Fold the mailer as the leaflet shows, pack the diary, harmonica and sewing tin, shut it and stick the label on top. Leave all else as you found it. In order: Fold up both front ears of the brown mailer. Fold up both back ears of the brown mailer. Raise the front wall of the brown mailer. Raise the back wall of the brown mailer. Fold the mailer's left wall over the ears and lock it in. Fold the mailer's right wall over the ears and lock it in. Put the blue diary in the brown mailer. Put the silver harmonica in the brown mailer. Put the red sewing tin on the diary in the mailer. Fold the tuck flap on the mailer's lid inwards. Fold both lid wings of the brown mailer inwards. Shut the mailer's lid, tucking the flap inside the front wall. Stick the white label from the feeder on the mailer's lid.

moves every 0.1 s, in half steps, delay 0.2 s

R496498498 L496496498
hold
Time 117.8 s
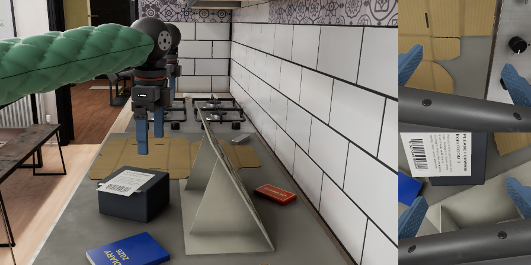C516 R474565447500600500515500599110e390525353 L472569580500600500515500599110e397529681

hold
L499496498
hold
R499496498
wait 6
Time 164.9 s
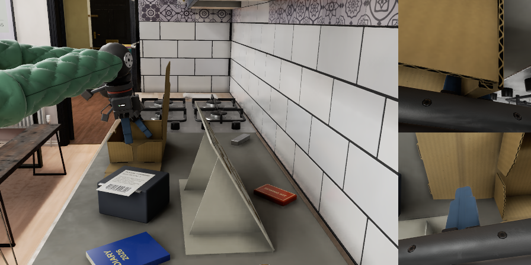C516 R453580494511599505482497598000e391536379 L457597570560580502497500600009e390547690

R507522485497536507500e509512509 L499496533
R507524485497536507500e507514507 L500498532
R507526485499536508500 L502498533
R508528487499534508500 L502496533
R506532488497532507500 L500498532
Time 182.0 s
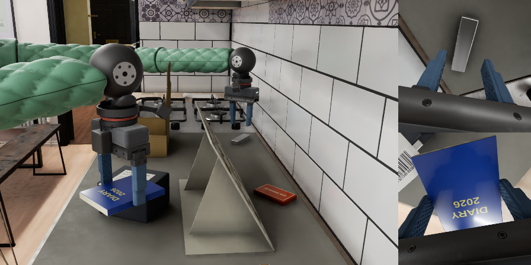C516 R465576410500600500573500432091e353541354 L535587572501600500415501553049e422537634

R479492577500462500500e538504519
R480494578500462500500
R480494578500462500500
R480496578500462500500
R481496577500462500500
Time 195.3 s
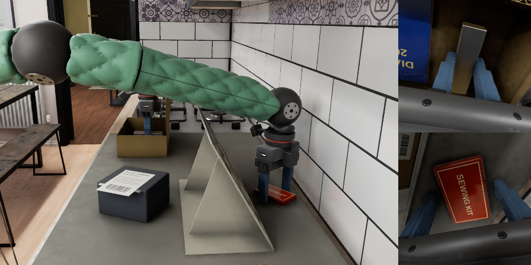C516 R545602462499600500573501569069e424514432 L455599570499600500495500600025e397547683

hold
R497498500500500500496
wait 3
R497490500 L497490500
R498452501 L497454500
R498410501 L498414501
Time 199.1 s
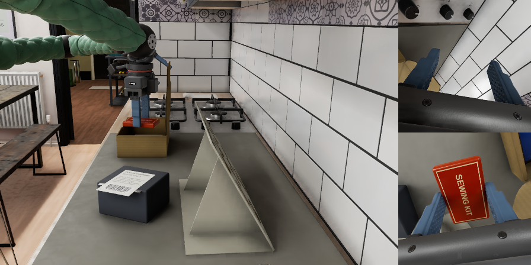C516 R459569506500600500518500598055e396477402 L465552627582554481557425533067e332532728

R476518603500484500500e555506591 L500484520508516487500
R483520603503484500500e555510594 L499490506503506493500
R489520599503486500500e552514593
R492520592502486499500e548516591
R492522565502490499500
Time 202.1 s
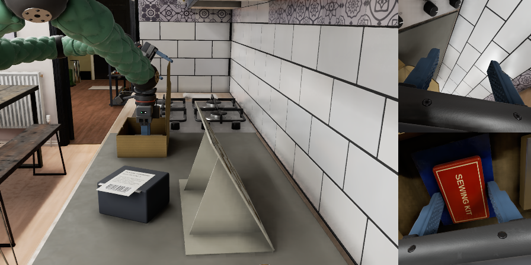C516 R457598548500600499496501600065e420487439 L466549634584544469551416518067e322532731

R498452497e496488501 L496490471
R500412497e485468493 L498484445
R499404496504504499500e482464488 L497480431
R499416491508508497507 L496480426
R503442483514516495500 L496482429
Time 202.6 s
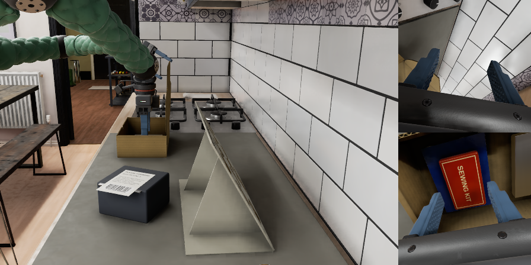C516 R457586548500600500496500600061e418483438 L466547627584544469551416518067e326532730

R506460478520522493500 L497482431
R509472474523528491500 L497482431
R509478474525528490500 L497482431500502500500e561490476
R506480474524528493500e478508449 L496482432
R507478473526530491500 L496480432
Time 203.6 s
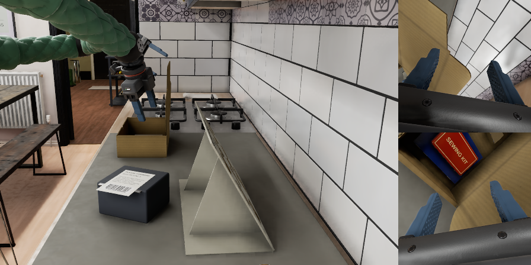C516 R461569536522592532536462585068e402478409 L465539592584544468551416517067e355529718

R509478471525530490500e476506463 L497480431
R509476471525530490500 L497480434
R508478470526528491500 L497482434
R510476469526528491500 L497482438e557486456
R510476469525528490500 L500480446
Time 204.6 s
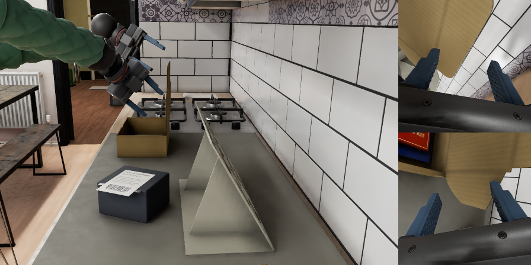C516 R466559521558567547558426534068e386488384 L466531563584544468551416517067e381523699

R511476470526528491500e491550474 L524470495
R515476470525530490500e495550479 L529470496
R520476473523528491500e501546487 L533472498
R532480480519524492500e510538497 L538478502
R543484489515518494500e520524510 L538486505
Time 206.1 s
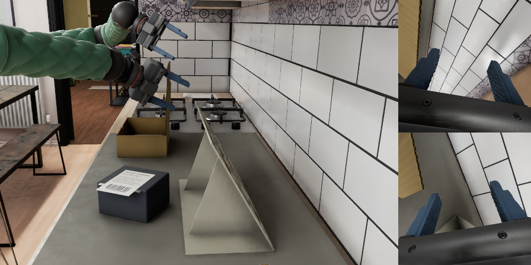C516 R487551511581544538552416487068e386506378 L484522560584544468551416517067e388519692

R498496504 L498498504
R496496505
hold
hold
hold
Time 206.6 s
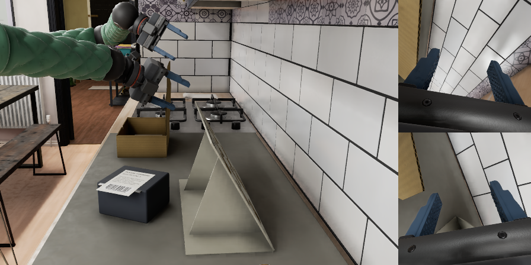C516 R487551512581544539552416487068e387506379 L484522561584544468551416517067e388520692

L494506502
L492516503
L494516502
L493510500
L487506499
L480502500
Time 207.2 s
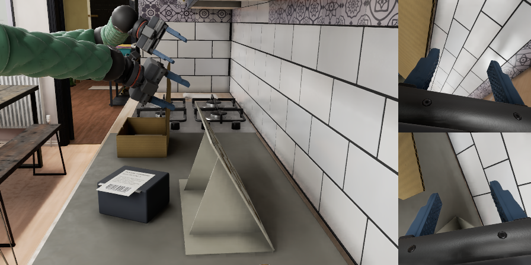C516 R487551512581544538552416487068e387506379 L483525561584544468551416517067e388521693

L473502500e498500501
L470506499
L466512500
L463520500
L463526500
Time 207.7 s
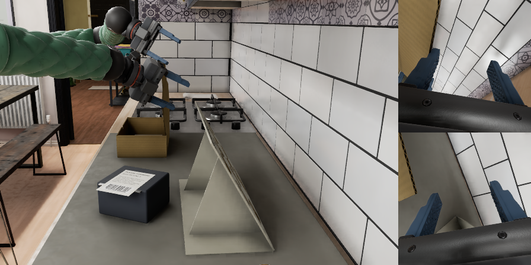C516 R487551512581544539552416487068e387506379 L477526561584544468550415517067e387521694

L466534500
L470542499
L477548499
L478550501
L480548500e498526504
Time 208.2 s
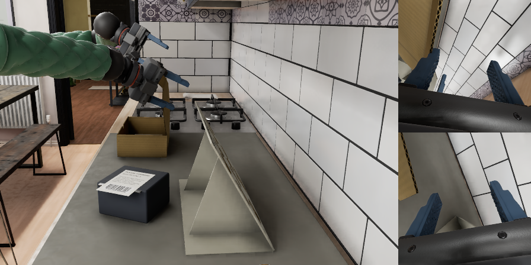C516 R487551512581544539552416487068e387506379 L468531560584544468551416518067e385524697

L486542500
L496538501
L508536501
L514532502
L511520502
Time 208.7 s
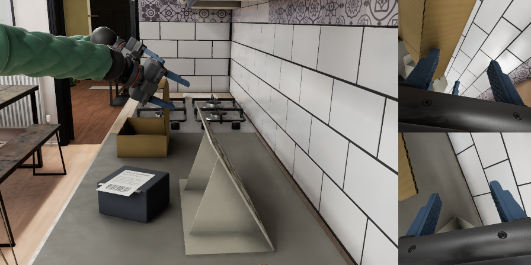C516 R487551512581544538552416487068e387506379 L465543560584544468551416517067e384529698

L502506503
L482480506
L464462511
L458462527
L461474545e457486536
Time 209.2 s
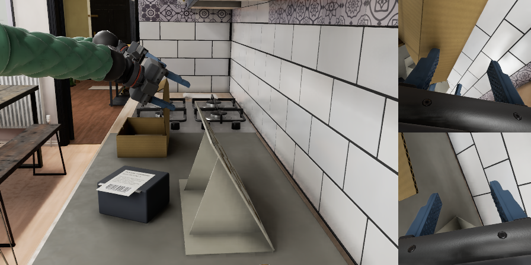C516 R487551512581544538552416487068e387506379 L465544561584544468551416518067e383531698

L475490562
L488504573
L496514591
L501516600
L506518601e414512549
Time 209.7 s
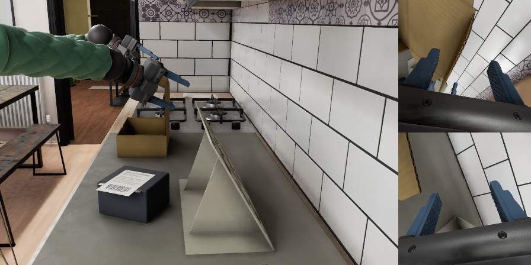C516 R487551512581544539552416487068e387506379 L459541575584544468551416517067e371529708

L516518587e432506536
L533522577
L548526567
L556522551
L557518535
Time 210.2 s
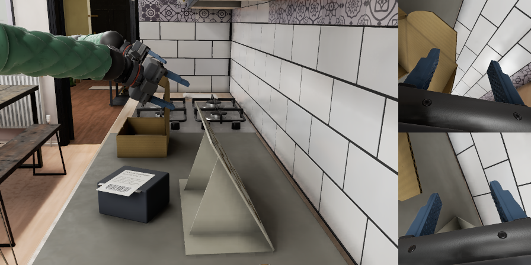C516 R487551512581544538552416487068e387506379 L465546599584544468551416517067e350532721

L556510516
L552506500
L540504494
L525502494
L510498497
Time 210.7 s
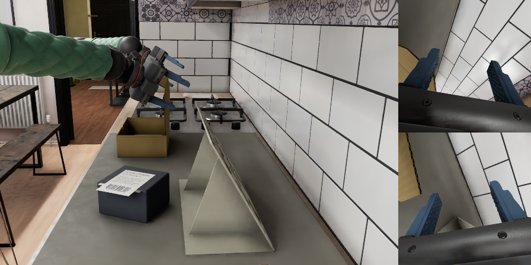C516 R487551512581544538552416487068e387506379 L480551605584544468551416517067e352534720

hold
L497496500
hold
hold
hold
L498496497
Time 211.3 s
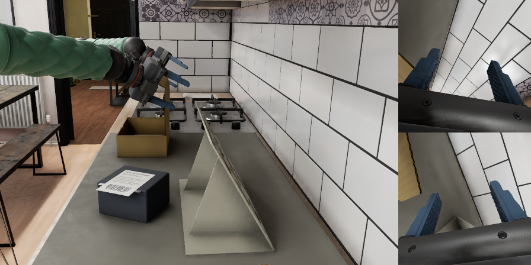C516 R487551512581544538552416487068e387506379 L483551605584544468551416517067e355534718

L497496495
hold
L498496497
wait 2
R491498504 L491496491
R485498510 L487496485e514498492
R486498515 L487496482e517496490
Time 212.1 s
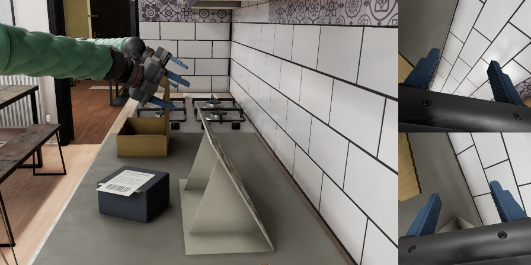C516 R487551512581544538552416487068e387506379 L483551604584544468551416517067e355534718

R489496513 L492496486
R481498508 L485498489
R471498504 L471498491
R462498502 L462498488
R461496508e504502502 L461498484
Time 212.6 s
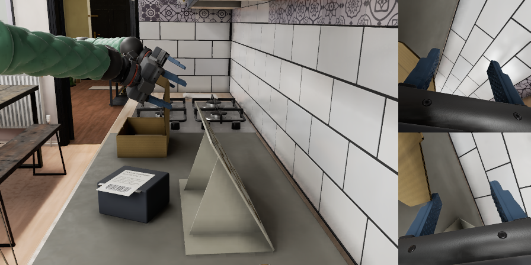C516 R484551515581544538552416487068e388506380 L480551601584544468551416517067e356534718

R462498515e510498510 L464498477
R460498524 L465498471
R467498523 L471500469
R478496521503500500500 L480498472
R480496524 L483496470
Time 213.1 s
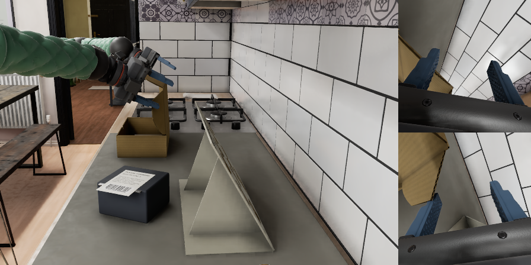C516 R475552518581544538552415488068e388506379 L471551598584544469551415517067e354534719

R480496531 L486496463
R488496535e532496534 L494496460
R496498540501500502500e535490539 L503498459498500501500
R503504528494496512500 L507502468504504512500
R503508515487490524500 L507508483509510526500
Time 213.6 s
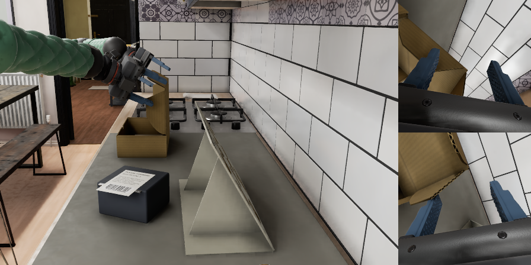C516 R470551525581544539552416487068e392506384 L467551590584544468551416517067e358535717

R503506508485486530500 L503508488512512533500
R499506506484486533500 L500508490512512533500e533458477
R499508506484486533500e508446536 L497506490513514532500e536462474
R499506508484486529500 L500504490514516530500
R500502510483478517500 L500502490515522521500
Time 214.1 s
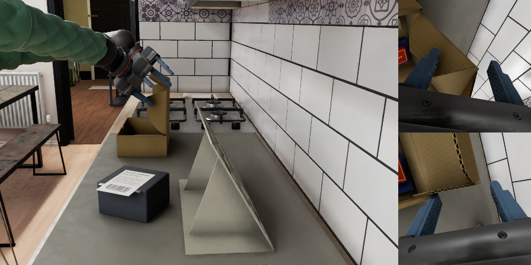C516 R472554529567563539569427500068e395495390 L469554586570563467569427506067e366527712

R498500511481472508500 L501500487518530512500
R497498510482468503500 L500498486518532504500
R491500509483468500478e514490522 L495498486517530503478
R468514500490480500500e506498508 L467514492511520502500
R444528491 L443530499
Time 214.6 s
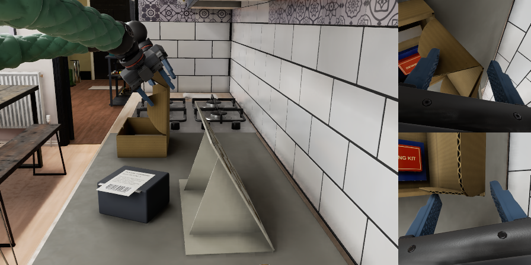C516 R472555532548578539576440526068e396486396 L470555583552578465577440480067e371522707

R437536488500500500500 L434544501
R444538494 L443540496e482518516
R453544497 L455546495
R459548497 L462550495
R467546499 L468548496
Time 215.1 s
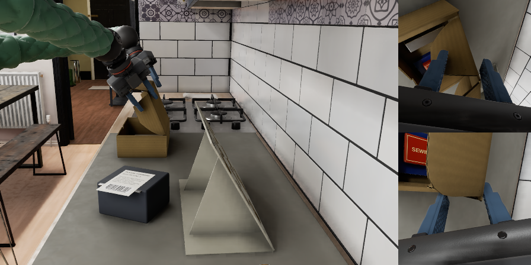C516 R460562531545580539573441536046e394487394 L458562583548580464575441470045e367524711

R477538499e512520506 L475538496
R482530498 L480530497
R486522498 L485522496
R489512498 L490514497
R494504499
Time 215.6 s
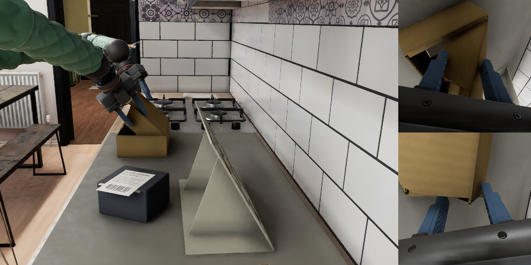C516 R453573531545580540573442536046e396492393 L451573583548580464576441471046e364529713

hold
hold
R502508496500500500517 L491486511501500502506
R503520493 L482472523
R500526493 L474456521e478482511
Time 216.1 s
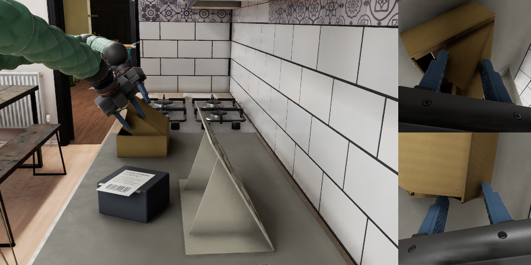C516 R452575531545580540573442536046e396493393 L449575583548580464576442470046e364530713

R497524495 L470452509e483478510
R496514498 L459448497
R498510497500500503500 L452450488500500500494
R498508497 L461464474
L478480459
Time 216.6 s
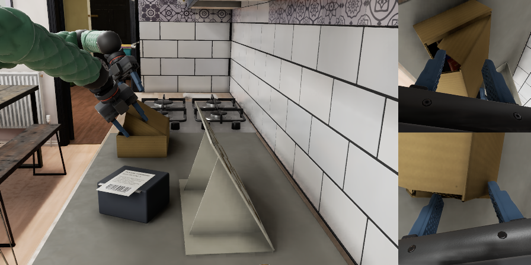C516 R452579530545580540572441536063e397496392 L441564586548580465576442470052e357525717

R498508497498500501500 L487492430
L490498407e586486446
L490506414
L493512441
L493526470
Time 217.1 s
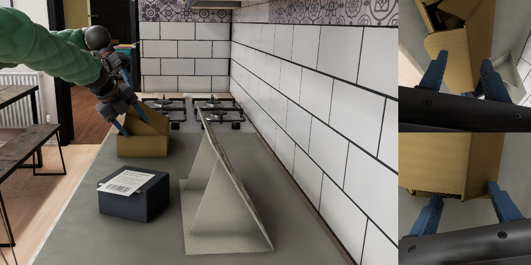C516 R452579530545580540573441536063e397497392 L436561570548580464576442470046e367522710

L496538488
L505538497
L514530500
L522526499
L527522500
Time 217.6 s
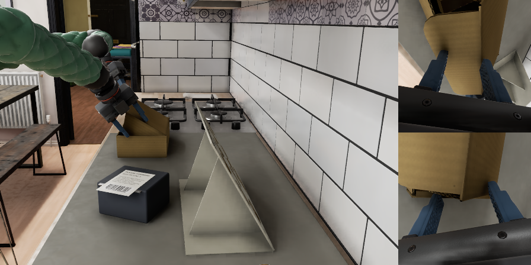C516 R452579530544580540573442536063e397496392 L436569565548580464576442470045e375524705

L526516501
L522514499
L512516499
L502520499
L497522500
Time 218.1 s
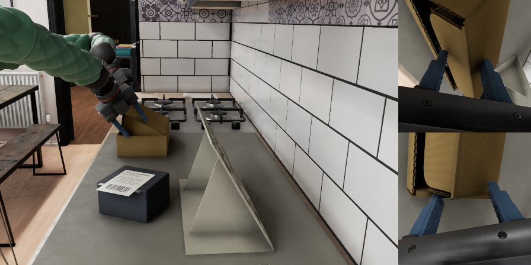C516 R452579530544580540573442536063e397496392 L442574565547581464576442470046e377528704

L492518499502500499506e503504498
Re507504507 L480512497e500502497
L469506495
L472512495
L479528498
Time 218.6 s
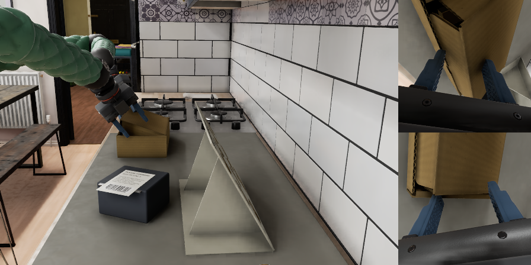C516 R452579530544580540573442536063e397497392 L440579565548580465576442470052e376530704

L489534498
L494532499
L497528500
L499522498
hold
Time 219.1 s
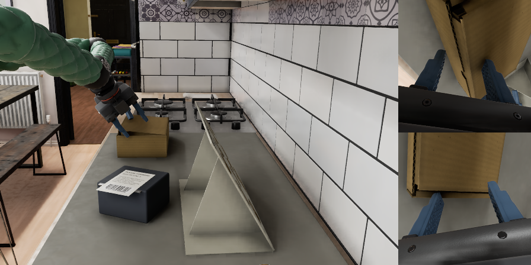C516 R452579530544580540573442536063e397496392 L436586565548580465576442470052e376534705

R498502497 L499496498
R496482491 L492468499
R496460483 L483440497
R493444473e474474481 L480428497e497462500
R490444468 L483436497e500464497
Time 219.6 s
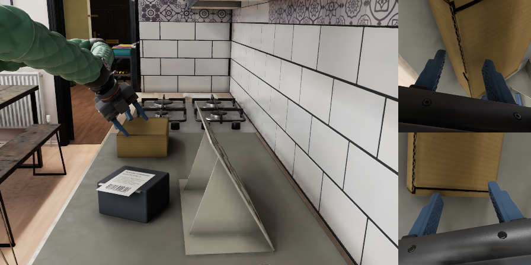C516 R452578529544581540573442536063e396496392 L436585565548581465576442470052e376534705

R491456474 L490452497
R496474483 L494472499
R500486493 L498486501
hold
hold
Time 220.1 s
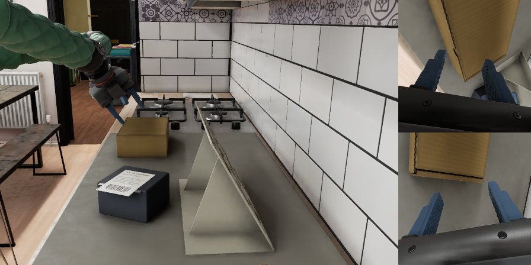C516 R451567523544580540573442536063e388491386 L433572564548581465576442470052e375526705

hold
L496496498
hold
R496498498
hold
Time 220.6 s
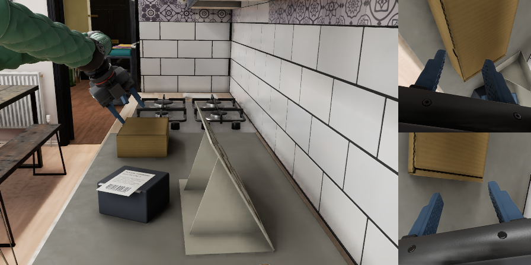C516 R451567523544580540573442536063e388490385 L433572564548581465576442470052e375526705

R496498498
hold
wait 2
R503496508494490502460 L500498456497498492484
R510496515490482503460 L504498409497498485500
R516498518487478502460 L505500383496498483500e603516407
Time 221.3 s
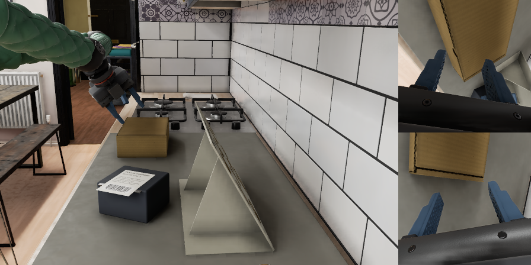C516 R451567523544580540573442536063e388491385 L433572564548581465576442470052e375526705

R514500517486476505461 L506500385496496483500e596514407
R513496518486476505500e527486537 L502496390496496481500
R508494519487478502500 L500496390496496481500
R508492519487478502500 L501492391494496482500
R510498520485478503500 L500500390494498482500
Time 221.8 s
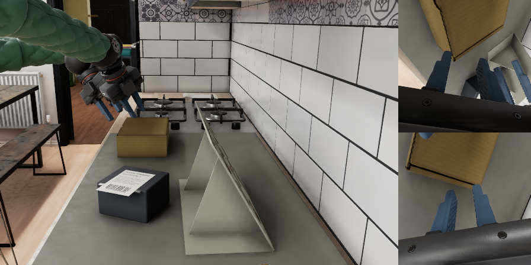C516 R455567527533586538566450556021e392487392 L435573538559572464568431474036e397529683

R514496520486478505500 L504498392496498481500
R512496521486478505500 L504498392496496481500e560522381
R513498518488478504500 L502496390494496482500e553518381
R511496519487478502500 L502494393494496482500e543522385
R511494519487478502500 L501494391494498482500e537522387
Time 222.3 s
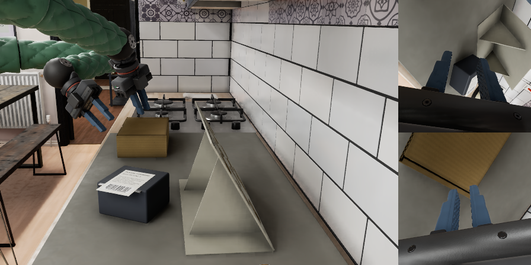C516 R458567532523592532555460574016e399484401 L435573508571559463556420479036e416534652

R512494521485476503500 L500496394494498482500e529522383
R511498519485476503500 L500498394494496482500e525522384
R512494521487478502500 L502494393496496481500e519518383
R513496518488478504500 L502496393496498481500e513512385
R514494520486478505500 L501496391494498482500e508512388
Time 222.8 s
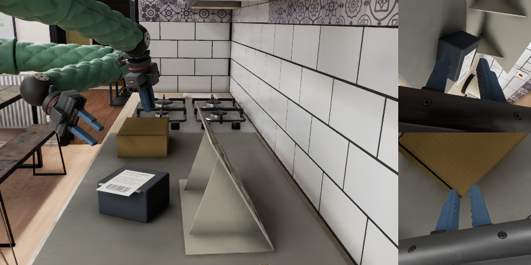C516 R462566536514596525538472588016e405483410 L436572479581546463543411485036e425537620

R513498518485478503500 L500496394494496482500e502514386
R512494521487478502500 L500492394494496482500e496514385
R511496519487478502500 L501498398496498483500e492514393
R513496518485478503500 L504502406497498485500e489514402
R516494518485478503500 L509508427498498487500
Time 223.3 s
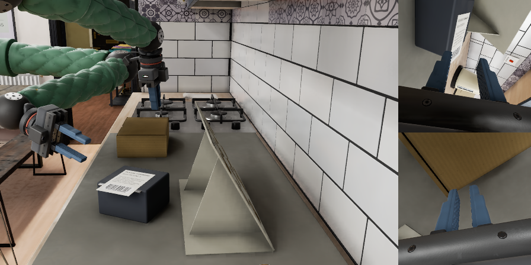C516 R467566540507599515521484596016e410482421 L437572451588530464529405490036e426539588

R516494518487478502500 L512518452499500491500
R513496518488480504500 L519532474
R509496516490482503500 L522536486499500498500
R507496513491488501500 L518530494
R502496506496492501500 L510518497
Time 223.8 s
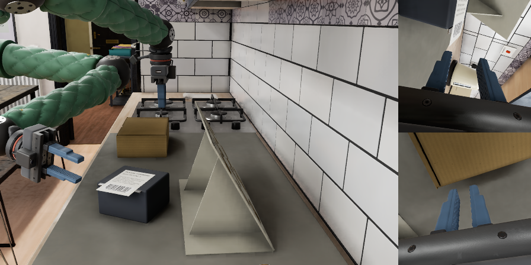C516 R471565544501600504502496600016e415482432 L440576433591521465520402492036e424543571

R500496503 L504508499
hold
hold
hold
hold
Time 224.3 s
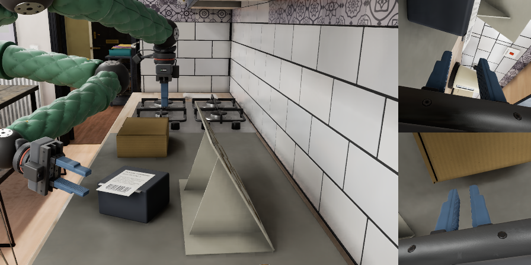C516 R472565545500600500495500600016e417483435 L443582432591521465519402492036e423546570

hold
R498496504 L498496504e500498500
R498496504 L496494505
L496494505
R498498504
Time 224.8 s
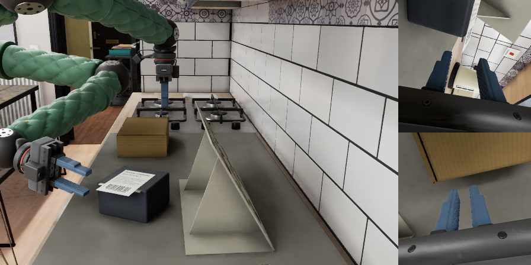C516 R472565546500600500495500600016e417483435 L443582432591521465520402492036e423546570

hold
hold
L520506498500502500500
L541514493
L550514491
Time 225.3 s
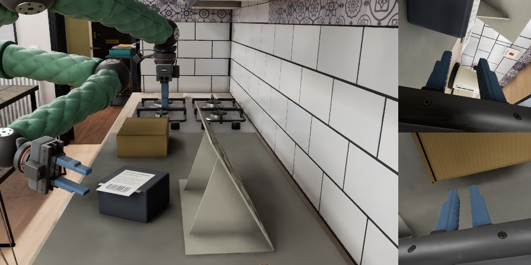C516 R472565546500600500495500600016e417483436 L443581432591521465520402492036e423545571

L542506490
L525500494e500502500
Re504506509
hold
L497496502499500498497
